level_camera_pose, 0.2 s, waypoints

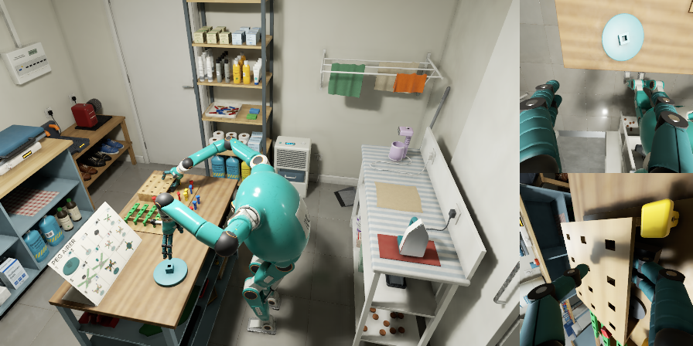R -633 1308 1752, -69 70 15, 69 71 -13, 51, tips 0 -35 145, 12 33 147, -12 33 147. L -387 1071 989, 0 100 0, 20 0 98, 126, tips 0 75 145, 12 -74 147, -12 -74 147. Base. Camera 2201, -1 58 81, 100 2 0
R342827688431570515569571487051t500500500i500500500m500500500 L403768497500600500520500598126t500500500i500500500m500500500 B500500500

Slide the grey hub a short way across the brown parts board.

R342827688431570515569571487053i500501499m500501500
